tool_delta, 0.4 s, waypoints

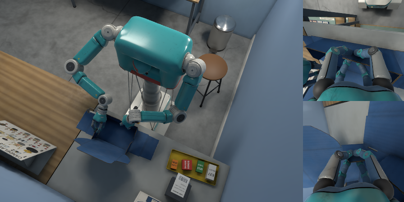R -318 1368 456, -30 63 -71, 82 55 14, 3, tips 0 -8 123, 8 0 123, 0 9 123, -8 0 123. L -139 1380 511, -33 93 14, 88 26 40, 3, tips 0 11 117, 13 0 118, 0 -5 116, -5 0 117. Base. Camera 1435, 2 90 44, 100 -2 0

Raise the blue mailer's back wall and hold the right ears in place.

R515510496504497500497t500509495i487498492m499487492r513498492 L498503513498499499497t500483487i472500477m500526477r526500476 B500500500
